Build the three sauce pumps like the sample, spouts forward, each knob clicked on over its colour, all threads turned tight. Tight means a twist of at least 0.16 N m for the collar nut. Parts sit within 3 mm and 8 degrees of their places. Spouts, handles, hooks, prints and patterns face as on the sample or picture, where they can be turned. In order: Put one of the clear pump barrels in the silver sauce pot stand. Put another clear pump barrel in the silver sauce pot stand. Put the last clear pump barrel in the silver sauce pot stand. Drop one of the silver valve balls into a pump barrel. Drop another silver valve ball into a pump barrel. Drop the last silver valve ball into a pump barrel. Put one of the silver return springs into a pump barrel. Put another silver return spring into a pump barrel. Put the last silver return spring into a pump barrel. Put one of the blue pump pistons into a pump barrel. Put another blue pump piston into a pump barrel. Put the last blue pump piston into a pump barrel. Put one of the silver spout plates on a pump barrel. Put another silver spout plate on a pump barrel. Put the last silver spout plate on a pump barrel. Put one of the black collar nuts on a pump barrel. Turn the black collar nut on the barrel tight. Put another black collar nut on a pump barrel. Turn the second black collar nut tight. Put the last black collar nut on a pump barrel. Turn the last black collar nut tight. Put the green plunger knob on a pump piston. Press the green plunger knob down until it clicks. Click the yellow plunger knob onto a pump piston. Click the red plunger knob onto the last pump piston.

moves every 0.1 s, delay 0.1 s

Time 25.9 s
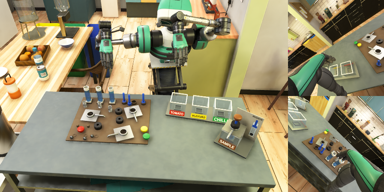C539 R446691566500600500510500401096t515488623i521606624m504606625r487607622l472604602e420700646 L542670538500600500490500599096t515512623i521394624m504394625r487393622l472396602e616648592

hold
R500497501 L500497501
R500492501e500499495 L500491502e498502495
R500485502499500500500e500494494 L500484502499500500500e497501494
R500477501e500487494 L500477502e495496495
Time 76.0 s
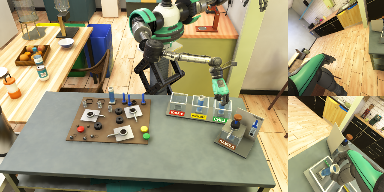C539 R605712497513599508516506402023t515527624i524564625m506564625r490543556l478542551e509648521 L669630623500600500435500576096t515512623i521394624m504394625r487393622l472396602e639639702

R505503503497500504500
R505503503497500504500t500516496
R504502503498500504500
R505502504498500504500
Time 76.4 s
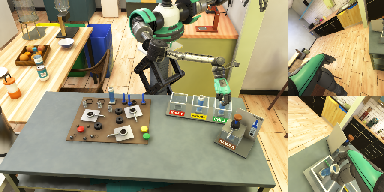C539 R607714499506600505516504401023t515526624i524564625m506565625r490543556l478542551e514648522 L669630623500600500435500576096t515512623i521394624m504394625r487393622l472396602e639639702

R505502503497500503500
R505503503497500503500
R504503502498500503500
R503502502t502517495
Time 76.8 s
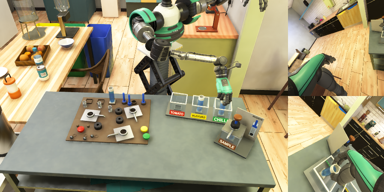C539 R609715500502600501516501401023t514526624i524564625m506565625r490543556l478542551e519649524 L669630623500600500435500576096t515512623i521394624m504394625r487393622l472396602e639639702

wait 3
R500502500t501509498i499496499m500495498
R500503500t500501500i500499500m500499500
Rt500499500i500501500m500501500
R499502500t500499500i500502500m500502500
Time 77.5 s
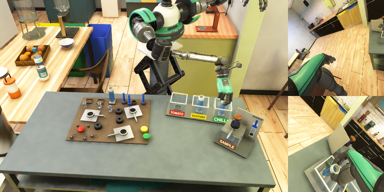C539 R609715500501600501516501401024t514525624i524564625m506565625r490543556l478542551e520649525 L669630624500600500435500576096t515512623i521394624m504394625r487393622l472396602e639639702

R499501500t500499500i500503500m500503500
R500498500t500498500i500503500m500503500
R500492500t500492500i500508500m500509500r500499502l500499501
R499485499t501488500i500513500m500513500r500500504l501498505
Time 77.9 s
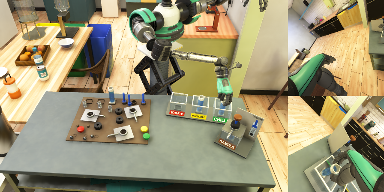C539 R609716500501600501516501401029t514524624i524568625m506568625r490543556l478542551e520649525 L669630623500600500435500576096t515512623i521394624m504394625r487393622l472396602e639639702

R492478497500498500500t501491500r500499504l500499504e489487495
R483475493500496500500m501506500r501497505l501498504e479484492
R466479486500491500500r500497504l501498503e459485488
R452485481500486500500r500499504l501499503
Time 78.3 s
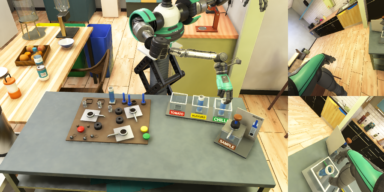C539 R606708499500600501519501402052t515513624i524580625m506580625r490541561l478540555e516645523 L669630623500600500435500576096t515512623i521394624m504394625r487393622l472396602e639640702

R442492479500481500500r500501503
R440496481500479500500r500500502l500500502
R440498483501478500500
R440500486501478500500r500500501l500500501
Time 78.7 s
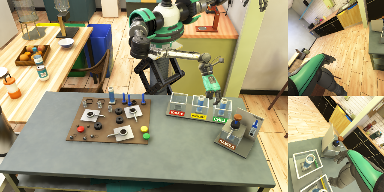C539 R585704491501600500541500409053t515513624i524580625m507581625r490540565l479539558e489642519 L669630623500600500435500576096t515512623i521394624m504394625r487393622l472396602e639639702

R439501488500478500500
R438501491500478500500
R438501494500478500500
R438501496500478500500
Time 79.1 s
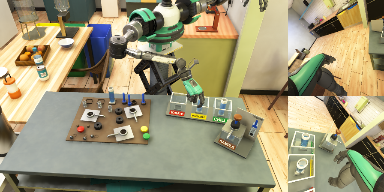C539 R560704486500600500567500426053t515513624i524580625m507581625r490540566l478539559e461645526 L669630623500600500435500576096t515512623i521394624m504394625r487393622l472396602e639639702

R438502499500477500500
R438501502500477500500
R438502506500478500500e465507536
R438502509501478500500e470509536
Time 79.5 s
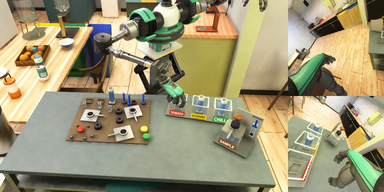C539 R535704485501600499587499451053t515513624i524580625m507581625r490540566l478539559e441647540 L669630623500600500435500576096t515512623i521394624m504394625r487393622l472396602e639639702

R439503513501477500500e474510536
R440501516500477500500e478509534
R441502519500477501500e482508531
R441502523501477501500e485508530
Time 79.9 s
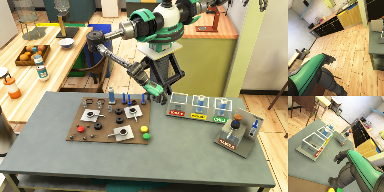C539 R510705490502600499598498479053t515513624i524580625m507581625r490540566l478539559e430650555 L669629623500600499435501576096t515512623i521394624m504394625r487393622l472396602e639639702

R443502526501477501500e487509530
R444502528501477501500
R446502531501477501500
R446502533501477501500
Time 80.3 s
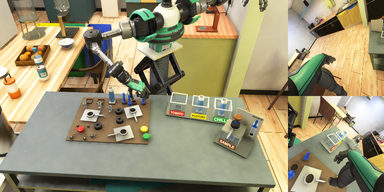C539 R487706500502600498599499511053t515513624i524580625m507581625r490540566l478539559e424654568 L669630623500600500435500576096t515512623i521394624m504394625r487393622l472396602e639639702

R448502536501477501500
R450502538501478501500e494501529
R451502540501479502500e495501531
R453502541501481502500e496499531
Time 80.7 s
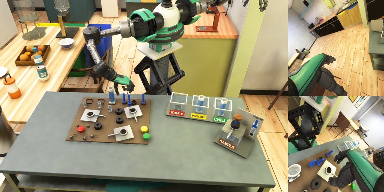C539 R466707514502600498592499540053t515513624i524580625m507581625r490540566l478539559e421654580 L669630623500600500435500576096t515512623i521394624m504394625r487393622l472396602e639640702

R458502539501486501500e497488532
R465503534501491501500e498480526
R477505522e499479516
R489506511501498501500e500487504
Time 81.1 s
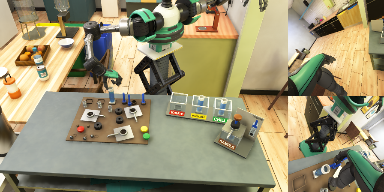C539 R449708529502600498582499558053t515513624i524580625m507581625r490540566l478539559e419651593 L669630623500600500435500576096t515512623i521394624m504394625r487393622l472396602e639640702

R496506504e500494499
R498504501
hold
hold
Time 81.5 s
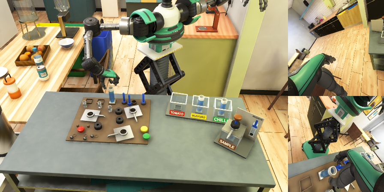C539 R446710532501600499581500559053t515513624i524580625m507581625r490540566l478539559e419647595 L669630623500600500435500576096t515512623i521394624m504394625r487393622l472396602e639639702

hold
hold
hold
R502505499500499501500t500503500i500497500m500497500
R503509498t500505500i500495500m500495500
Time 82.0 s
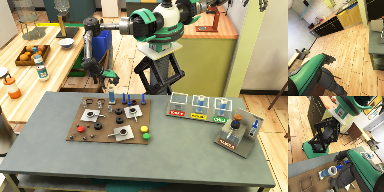C539 R446710532501600499581500559053t515513624i524580625m507581625r490540566l478539559e419647595 L669630623500600500435500576096t515512623i521394624m504394625r487393622l472396602e639640702

R503512498t500505500i500495500m500495500
R502511498500500501500t500505500i500495500m500495500
R501508499t500504500i500495500m500495500
R501505500t500504500i500495500m500495500
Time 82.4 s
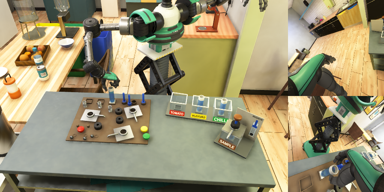C539 R447715531500600499580501560042t515518624i524575625m507575625r490540566l478539559e419648593 L669630623500600500435500576096t515512623i521394624m504394625r487393622l472396602e639640702

R500502500t500504500i500495500m500495500
Rt500504500i500495500m500495500
Rt500504500i500495500m500495500
R500500500t500505500i500495500m500495500
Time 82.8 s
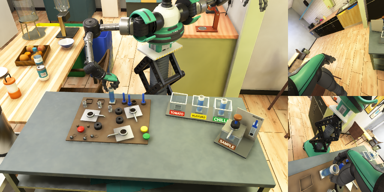C539 R447716531499600499580501560031t515522625i524569625m507569625r490540566l478539559e419648593 L669630623500600500435500576096t515512623i521394624m504394625r487393622l472396602e639640702

Rt500505500i500495500m500495500
Rt500501500i500499500m500499500
Rt500507498i499497499m500497499r500500499
Rt501514496i499495498m499495497r500500497l501501498
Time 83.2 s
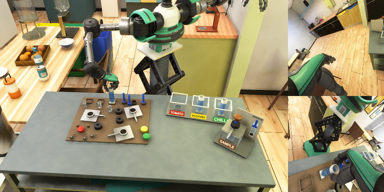C539 R447716531499600499580501560026t515524625i524565626m507565626r490540566l478539559e419648593 L669630623500600500435500576096t515512623i521394624m504394625r487393622l472396602e639640702

Rt501519495i499492498m499492497
Rt501517496i499492498r500500497l501501497
R500496500i498491498m500492497r500500497
R500490500m500491497r500500497l500500498
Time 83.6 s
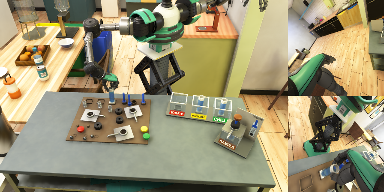C539 R447716531499600499580501560023t515527624i524565625m506565625r490540563l479540557e419648593 L669630623500600500435500576096t515512623i521394624m504394625r487393622l472396602e639640702

R502478499t501516495r500500497l500500498
R505465497501501500500
R513456492t501517495i499491497m500492497r500501497l500501498
R525454485502502501500
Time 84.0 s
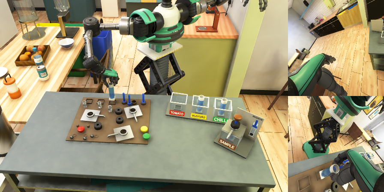C539 R449705530499600500581501559023t515527624i523565626m506564625r490540560l479540554e419646593 L669630623500600500435500576096t515512623i521394624m504394625r487393622l472396602e639640702

R536458480502503501500r500501498l500501498
R543465477503503501500
R548472476503503501500r499501498l500501498e505502460
R551478477503503501500e508501457
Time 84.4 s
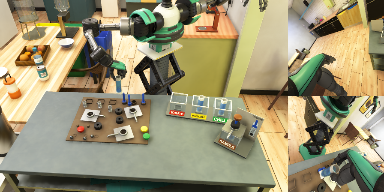C539 R463689523498600503583500556023t515527624i524564625m506564625r490541557l478541552e420644584 L669630623500600500435500576096t515512623i521394624m504394625r487393622l472396602e639640702

R554482479502503501500e511499457
R555485481502503501500e514498457
R557487483501503501500e516501458
R558489485502503501500e520501457
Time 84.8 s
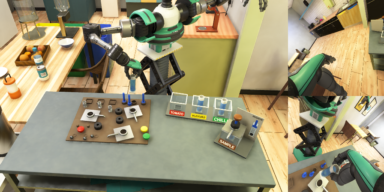C539 R485682514496600506585500553023t515527624i524564625m506564625r490542556l478542551e424644567 L669630623500600500435500576096t515512623i521394624m504394625r487393622l472396602e639640702

R559491487502503501500e523503457
R559494490502503501500e526503460
R559496493501503501500
R560500496501503502500
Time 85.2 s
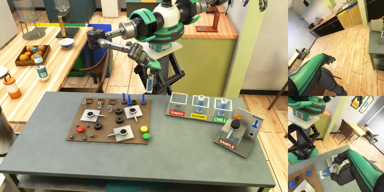C539 R509679510494599510587500549023t515527624i524564625m506564625r490542556l478542551e433645549 L669630623500600500435500576096t515512623i521394624m504394625r487393622l472396602e639639702

R560505498501503502500
R559510500502503501500
R556518502502503501500
R552527504501503501500
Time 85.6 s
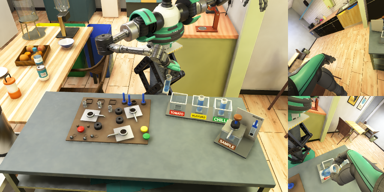C539 R533681510492599513589501546023t515527624i524564625m506564625r490542556l478542551e447646535 L669630623500600500435500576096t515512623i521394624m504394625r487393622l472396602e639639702

R542537504501503501500
R530546504
R517548502500502500500
R507544501500501500500
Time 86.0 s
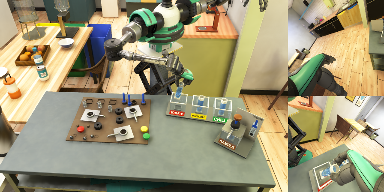C539 R549694511490598516590502543023t515527624i524564625m506564625r490542556l478542551e458650527 L669630623500600500435500576096t515512623i521394624m504394625r487393622l472396602e639639702

R500534500e503505499
R498524500e500501500
R499513500
R499507500
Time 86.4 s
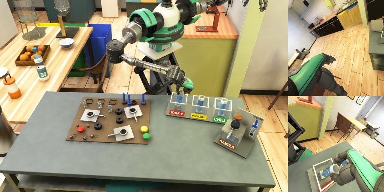C539 R550709512490598516590502543023t515527624i524564625m506564625r490542556l478542551e460652527 L669630623500600500435500576096t515512623i521394624m504394625r487393622l472396602e639639702

R500502500
hold
hold
R499500500
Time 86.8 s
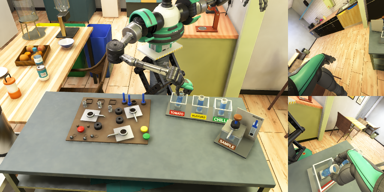C539 R550710512490598516590502543023t515527624i524564625m506564625r490542556l478542551e460653527 L669630623500600500435500576096t515512623i521394624m504394625r487393622l472396602e639640702

hold
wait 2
R500500500500499500500
R501502499501498500500t500516496r500501500
R501503499502497500500
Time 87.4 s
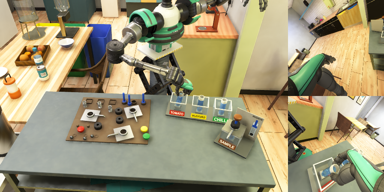C539 R550711511490598516590502543023t515527624i524564625m506564625r490542556l478542551e460653527 L669630623500600500435500576096t515512623i521394624m504394625r487393622l472396602e639640702

R501503499
R500502499499500499500
R500501499496500498500
R500501500495500497500
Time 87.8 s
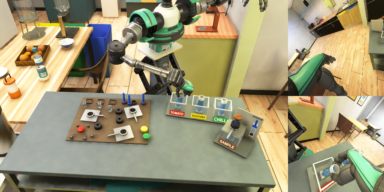C539 R551712511491598516589501545023t514526624i524564625m506564625r490543556l478542551e461653526 L669630623500600500435500576096t515512623i521394624m504394625r487393622l472396602e639640702

R498502502495500497500
R497503504496500497500
R497503505496500497500
R497502506496500497500
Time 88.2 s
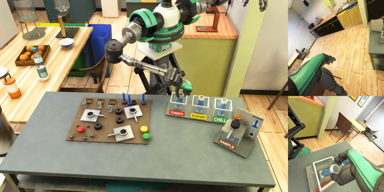C539 R550713512495599510589500545023t514526624i524564625m506564625r490543556l478542551e458653528 L669630623500600500435500576096t515512623i521394624m504394625r487393622l472396602e639640702

R497502506496500498500
R496502505497500498500
R497503505497500498500
R497503505497500498500
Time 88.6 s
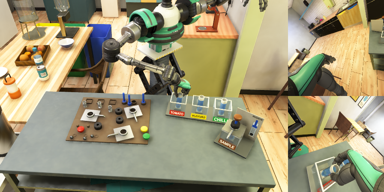C539 R549714514498600504589500545023t514526624i524564625m506564625r490543556l478542551e455653530 L669630623500600500435500576096t515512623i521394624m504394625r487393622l472396602e639640702

R497503505497500498500
hold
hold
Rt502517496
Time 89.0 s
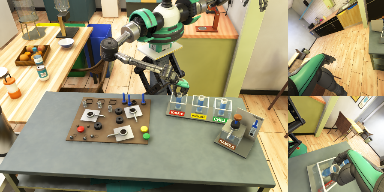C539 R548715515500600501589499545023t514526624i524564625m506564625r490543556l478542551e452652531 L669630624500600500435500576096t515512623i521394624m504394625r487393622l472396602e639640702

hold
Rt501512497i499494498m500494497
R500501500t500503499i500498499m500498499
R500502500t500499500i500501500m500501500
Rt500499500i500501500m500501500
R500500500t500498500i500502500m500502500
Rt500498500i500503500m500503500
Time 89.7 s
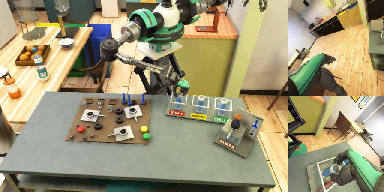C539 R548715515500600501589499545026t514524624i524565625m506566625r490543556l478542551e452652531 L669630623500600500435500576096t515512623i521394624m504394625r487393622l472396602e639640702

R500497500t500494500i500507500m500508500r500499502l500499501
R500490500t501495500i500508500m500508500r500500504l501498503
R499482499r500499503l501498506
R494473497500503500500r500498506l500500504
